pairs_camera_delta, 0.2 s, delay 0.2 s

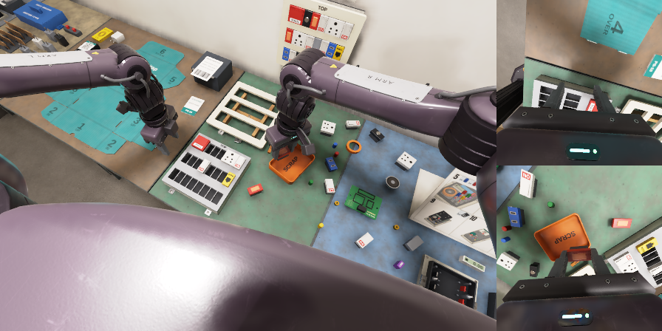R 102 -42 699, 0 45 89, -89 41 -21, 44. L -242 -69 738, 0 46 89, 30 -85 43, 56. Base. Camera 714, 0 -46 -89

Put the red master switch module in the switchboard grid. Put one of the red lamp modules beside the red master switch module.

R: position x=-1 y=+0 z=+0 rotation rx=+0.0 ry=+0.0 rz=+0.0 grip=-10 | L: position x=-1 y=+0 z=+0 rotation rx=+0.1 ry=+0.0 rz=+0.0 | base forward=+26 left=-22 turn_left=+13.4
